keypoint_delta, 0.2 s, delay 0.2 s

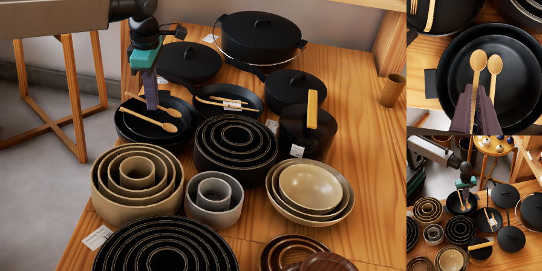R -61 727 1000, 12 99 -2, -16 0 -99, 9. Camera 787, 6 63 77, 100 -9 0

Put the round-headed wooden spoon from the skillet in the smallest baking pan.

R500523500502499513498499488
